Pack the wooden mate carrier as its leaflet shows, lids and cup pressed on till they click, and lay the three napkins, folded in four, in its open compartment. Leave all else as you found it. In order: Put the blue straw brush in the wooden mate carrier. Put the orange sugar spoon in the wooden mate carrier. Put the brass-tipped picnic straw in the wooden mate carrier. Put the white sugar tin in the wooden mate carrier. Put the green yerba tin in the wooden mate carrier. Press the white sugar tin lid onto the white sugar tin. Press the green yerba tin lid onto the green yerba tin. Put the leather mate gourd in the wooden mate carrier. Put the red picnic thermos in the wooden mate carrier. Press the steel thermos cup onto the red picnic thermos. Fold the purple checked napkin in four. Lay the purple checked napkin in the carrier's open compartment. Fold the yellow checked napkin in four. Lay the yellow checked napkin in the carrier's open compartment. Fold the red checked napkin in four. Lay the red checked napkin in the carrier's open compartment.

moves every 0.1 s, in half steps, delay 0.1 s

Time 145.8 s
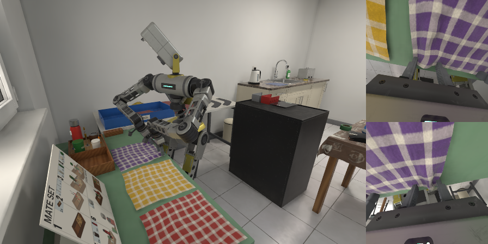C520 R443648535536591522448500585045e381583579 L465649498515598509448500585046e505586440

R500508502500500500495 L500506498500500500494
hold
hold
hold
R498508502500500500494 L500506498500500500495
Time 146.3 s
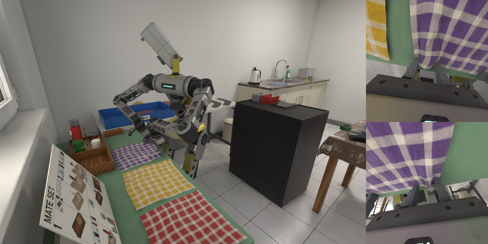C520 R443648535536590522448500585041e381583579 L465649498515599509448500585040e505586440

hold
hold
hold
R498508502500500502496 L502506498500500498495
hold
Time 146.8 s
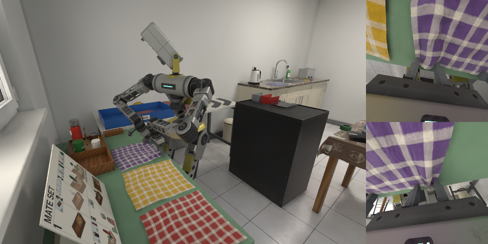C520 R443648535536591522448500585031e381582579 L465649498515598509448500586031e505586440

hold
hold
R500508500500500500494 L500506498500500500495
hold
hold
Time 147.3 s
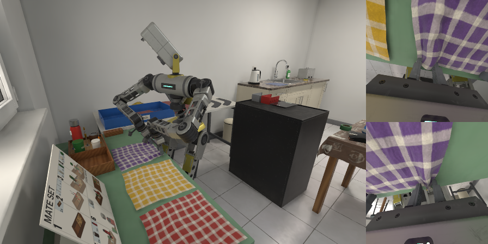C520 R443648535536591522447500585026e381583579 L465649498515598509448500586027e505586440

R498508502
R498508502500502500495 L502506498500498500495
hold
hold
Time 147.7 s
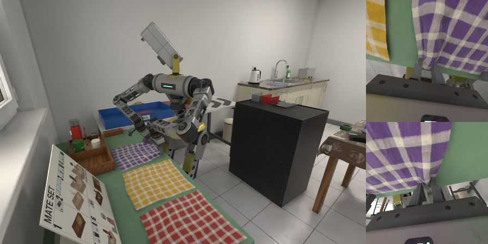C520 R443648535537590522448501585021e381582579 L465649498514599509448500585022e505586440

hold
R500508502500500502495 L503506496498500498494
hold
hold
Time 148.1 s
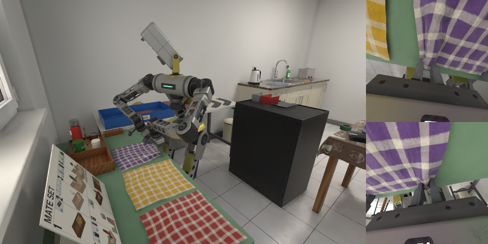C520 R443648535536591522448500585017e381582579 L465649498515599509448500585016e505586440

hold
R500508500502500500495 L500506498500500500495
hold
hold
R498508502
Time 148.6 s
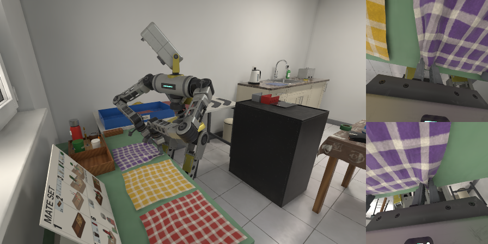C520 R443648534536591522448500585012e381583579 L465649498514599509448500585013e505586440

R498508502500500500494 L503506496500500498493
R498508502500500500494 L503506496500500498493
hold
hold
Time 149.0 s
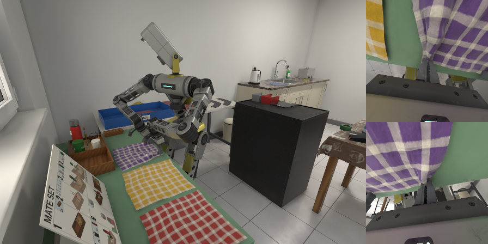C520 R443648534537590521448501585004e381583579 L465649498514598510448499586004e505586440

hold
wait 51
R495498505e495492495 L501496492
R493486503 L497484491
R490468498501500504500 L493466491
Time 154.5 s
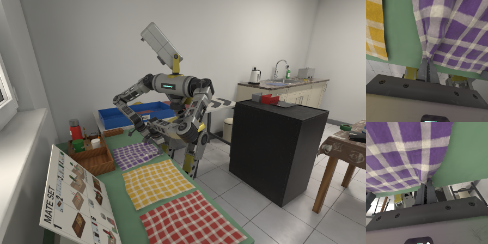C520 R443647533537591521448502585003e380581578 L464648498514598510448498586004e505585440

R489456494 L489452492496500499500
R484450489501500504495 L484446489496500499495
R476448488501500506500 L476446484e480466488
R469450482499500506500 L471450481498500502500
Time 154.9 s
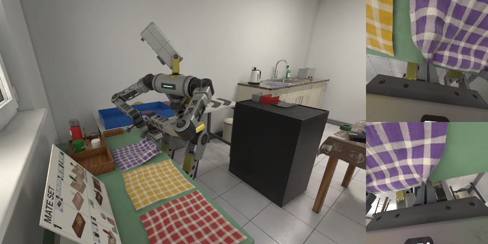C520 R441639532535591520448501585002e379579578 L462639497514599509448499586002e502582439

R465452480497500506500 L468452476
R461458477497500508500 L464458474
R457464476497500508500 L458462473498500502500
R454470474497498508500 L454468470
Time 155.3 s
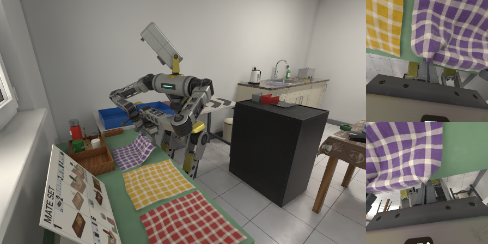C520 R434629527531593518448501586002e376573577 L455629493513599509448499586002e498575437

R452474472496500510500 L453474468498500502500
R449480469494500509500 L451480467496500501500
R449486469494500509500 L449484467495500503500
R447492469494500511500 L449490465
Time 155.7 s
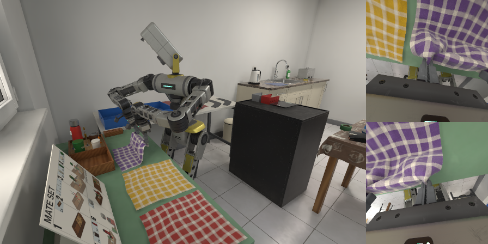C520 R422623520525596514448501585002e374569576 L443623486512599507448500586002e493570438

R445498466494500511500 L447498465497500504500
R445504468496500510500 L447504465
R447510469494500509500 L447508465497500504500
R449518469494500511500 L449516465
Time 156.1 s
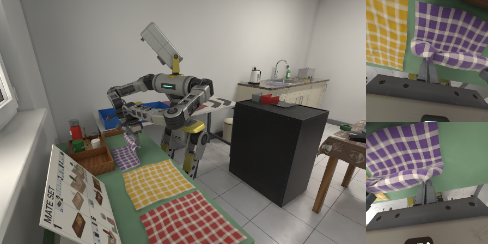C520 R411622513518598511448500585002e374568574 L432622479510599506448500586002e489568440

R449524469494500511500 L451522467497500504500
R452530472494500509500 L453530468
R456536474497500508500 L456536470495500503500
R459544477497500508500 L462542473
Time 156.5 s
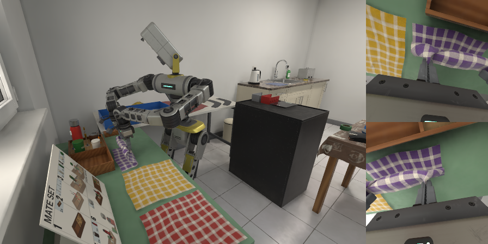C520 R400627507511599506448501585002e374569572 L421627472508600505448499586002e484569445

R465548480497500508500 L468548476
R474552485497500508500 L475552481e484512524
R481552491 L482550487498500502500e486512520
R487542494 L490540490
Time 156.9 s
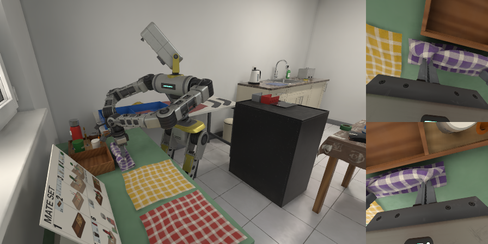C520 R394637503507600504448500585002e375572570 L415637468507600504448500586002e480572450

R492530497500500502500 L495530493
R498518500 L499516496
Re498496500
L500502498
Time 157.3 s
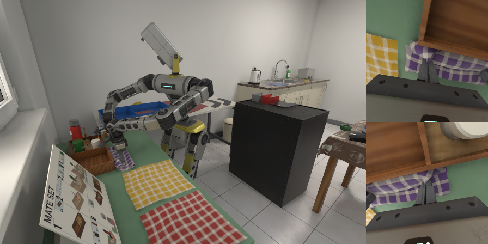C520 R392642502506600504448500585002e376573569 L414642468506600504448500586002e479573451

hold
R500500502500500500500 L500500498
R502492502 L502490500
R505480505502500498500 L506478501
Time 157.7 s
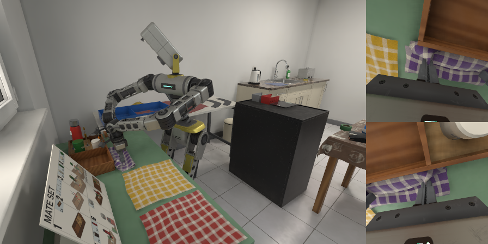C520 R392642502506600504448500585002e375573569 L414642468506600504448500586002e479574451

R509464506503500494500 L510464504500500498500
R513452508505500493500 L511452506503500496500
R516446511505500493500 L516444511503500494500
R524444514506500491500 L522442514503500492500
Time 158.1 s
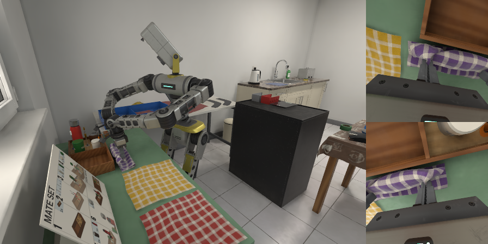C520 R394635503509599505448500585002e374571570 L415635469507600505448500586002e480571449

R531444520506500491500 L529444519503500492500e509476481
R535448522508500491500 L535448522505500493500e512478480
R537450523508500491500 L539452523506500491500
R539452523506500491500 L541454523506500491500
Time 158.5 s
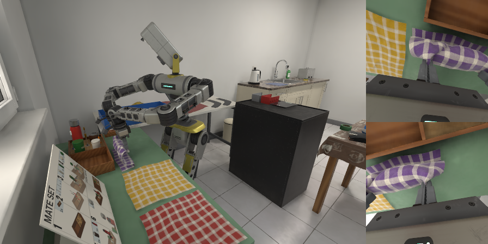C520 R401622507516598510448500585002e373566571 L422622473513599508448500586002e483565444

R542458527506500489500 L542456527506500491500
R548464530508500489500 L548464530506500491500
R551472533508500489500 L551472531506500489500e515488484
R555482534508500487500 L553482531506500489500e515480482
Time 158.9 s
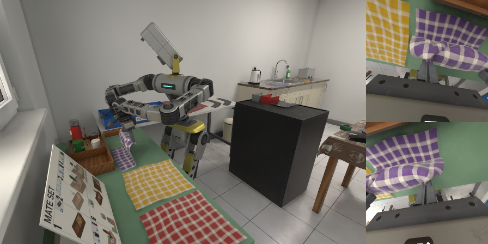C520 R411613513524596515448500585002e373565573 L432613479519597512448500586002e486563440

R555496534509500485500 L553494533506500489500e515490486
R551510531509500485500 L553512531508500487500e514508492
R537532523509500485500 L539534523508500487500e510524500
R520552514508500487500 L520552512506500489500
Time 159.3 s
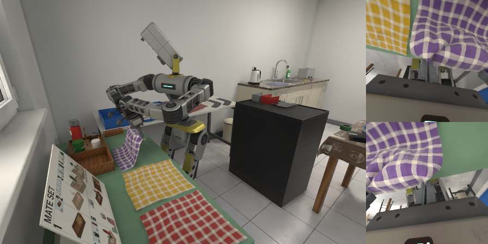C520 R422613520533592520448500585002e374567574 L443613486527595517448500586002e489564438

R502562502508500489500 L502560502503500492500
R491562494508500489500 L491562494503500494500
R482558489505500493500 L482558489503500494500
R474554485503500494500 L474554483503500494500
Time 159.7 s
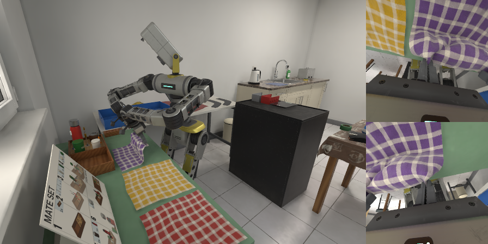C520 R423624520541588525448500585002e375571574 L444624486532593519448500585002e489569441

R470548483503500494500 L472548483503500496500
R472542483503500496500 L474544483502500498500
R480532488500500498500 L480534486500500498500
R487522492500500498500 L487522492
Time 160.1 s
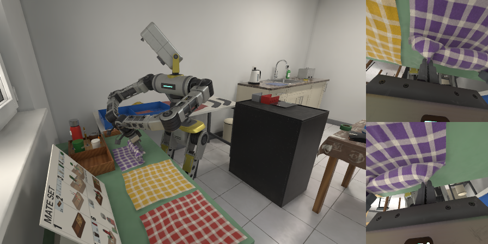C520 R417636517545585527448500585002e377576571 L438636483536591522448500585002e484574447

R492512497 L492510497500500500500
L498502498
hold
hold
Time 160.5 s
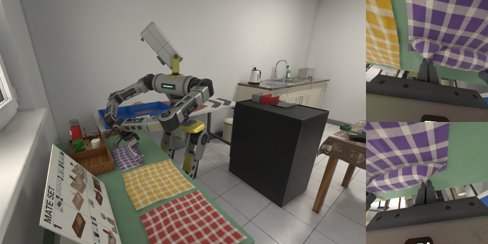C520 R416638516545585528448500585002e377577570 L436638482536591522448500585002e484575447

R494500497 L496502497
R489502494 L493502495
R485502491 L491502494
R485502491 L491502494
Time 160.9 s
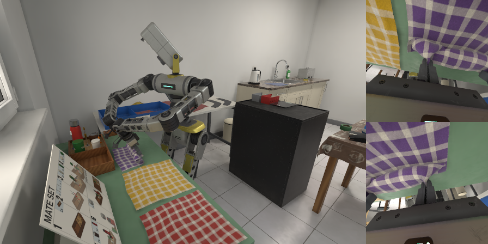C520 R414638515545585527448500585002e377577569 L435638481536591522448500585002e483575448

R487504492 L491504494
R489504492 L493504495
R493502495
hold
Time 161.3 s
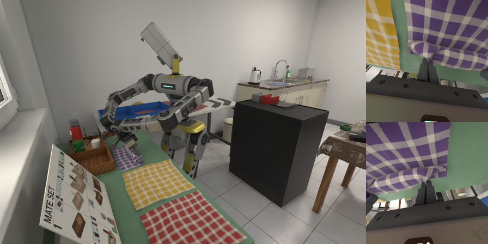C520 R411639513545585528448500585002e377577568 L434639480536591522448500585002e482575449

L500500500
hold
R500500500500500500540 L500500500500500500540
R500500500500500500540 L500500500500500500540
R500500500500500500540 L500500500500500500540
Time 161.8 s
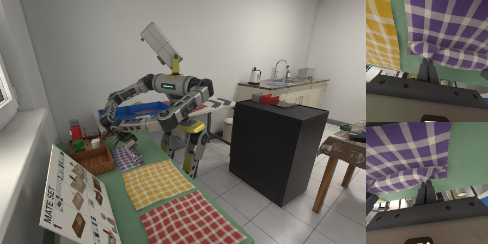C520 R411639513545585527448500585017e377577568 L434639480536591522448500585002e482575449

R500500500500500500528 L500500500500500500540
L500500500500500500540
L500500500500500500540
L500500500500500500540
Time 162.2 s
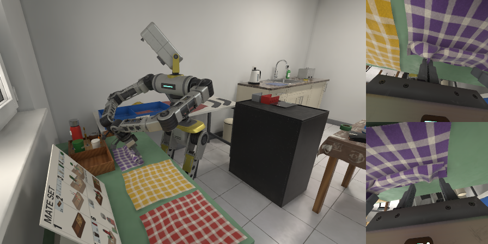C520 R411639513545585527448500585060e377577568 L434639480536591522448500585023e482575449

L500500500500500500522
hold
hold
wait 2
R500490502 L500490500
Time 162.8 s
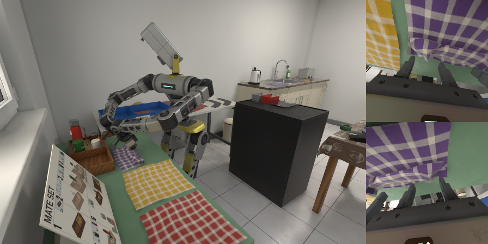C520 R411639513545585527448500585060e377577568 L434639480536591522448500585060e482575449

R500480502 L502480498
R499468504 L505468497
R499456506 L507458495
R496448511497500504500 L508448489497500504500
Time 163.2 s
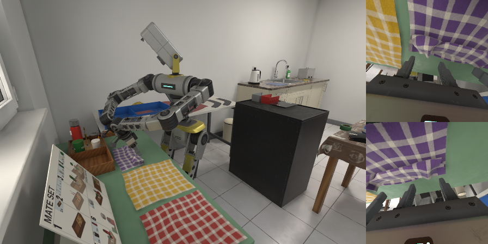C520 R411634514545585527448500585060e376574570 L434634480536591522448500585060e483572447

R495446517497500508506 L516444480494500509506e523466463
R494450523494500513500 L522450469489500516500
R491458527489500516504 L525458462486500520503
R491466527489500516500 L525466462488500520500
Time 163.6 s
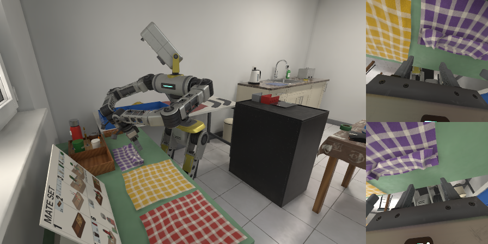C520 R410623518539589524448500585069e374567577 L438623475528595516448500585069e491565437

R492472523491500515500 L520472467491500519500
R495480517494500509500 L514480476492500513500
R496486511497500506500 L509486485495500507500
L503494492
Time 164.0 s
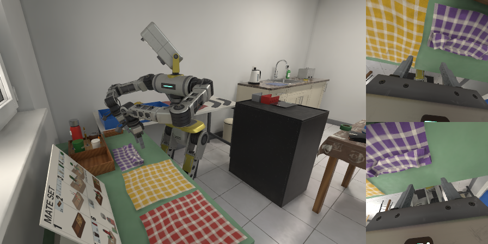C520 R409617523530594518448500585069e374563583 L442617468516598510448500585069e499562432

hold
L500500500500500500500
hold
hold
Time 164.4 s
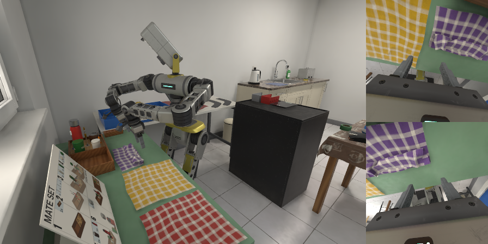C520 R408617523529594518448500585069e374563583 L442617468515598509448500585069e499562432

R495504495497500504500 L490506498498500502500
R488510488494500509500 L480510497497500506500
R479518478491500515500 L470516495494500509500
R473522471489500518500 L461522493492500513500
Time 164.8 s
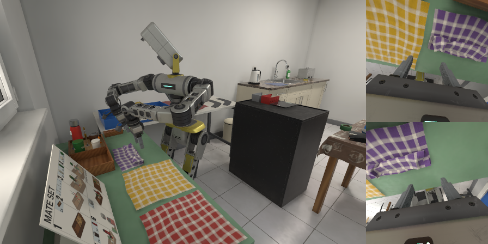C520 R407618521525596515448500585069e374564582 L439618467512599508448500585069e497563433

R465528466486500524500 L448528493491500517500
R460532461483500528500 L441532492489500518500
R459532456481500527500e500508486 L439532490489500518500
R459532456481500529500e498504486 L439532490488500520500
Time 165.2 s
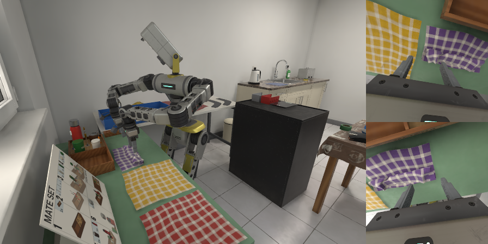C520 R399625513507600505448500585069e374566579 L428624466500600500448500585069e492565436

R462532461483500530500e500510488 L443534490488500520500
R465534466483500526500 L448534493489500518500
R474538475489500516500 L461538493492500513500
R483542483494500509500 L474542496
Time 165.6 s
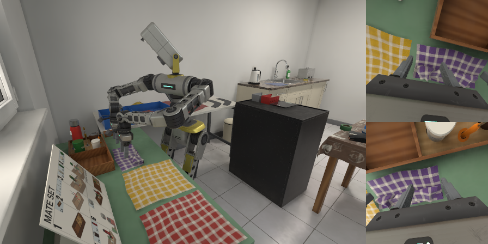C520 R391632505488599493448500585069e375569577 L416632464487599492448500585069e488569440

R490546488 L484546497
R493548493 L490548498500500502500e494516513
R496544497 L496544499
R496536499 L496534499
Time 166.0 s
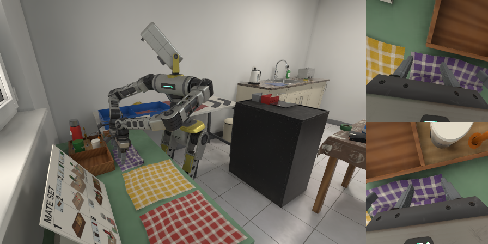C520 R389641503485599491448500585069e375572575 L413641463486599491448500585069e487572443

R498526498 L498526500
R500516498 L500516500
R500512500 L500512500
R500512502 L500512500
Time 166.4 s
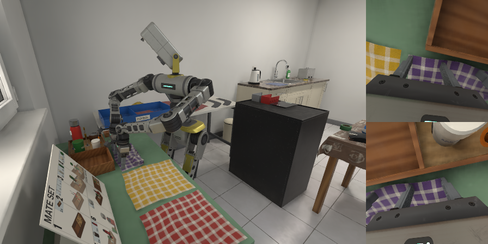C520 R388647503485599491448500585069e376575574 L413647463485598491448500585069e487575445

R500512500 L500512502
R500510500 L500510500
L500508500
R500508500
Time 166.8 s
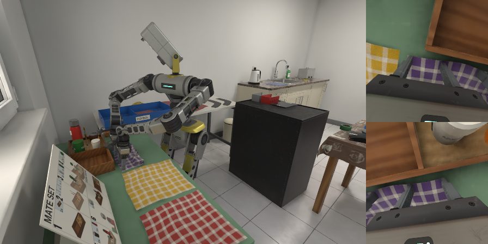C520 R388649503485598491448500585069e377575574 L413649463485598491448500585069e486576446

hold
hold
R500508500500500500497 L500508500500500500496
hold
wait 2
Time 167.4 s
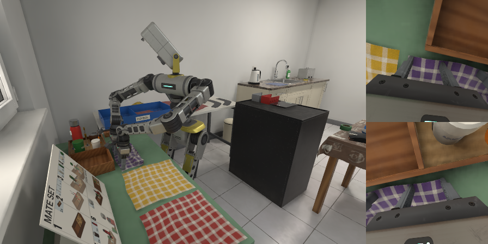C520 R388649503485598491448500585066e377575574 L412649463485598491448500585066e486576446

R500508500500500500496 L500508500500500498496
hold
hold
hold
R500508502500500498496 L502508498500500500496
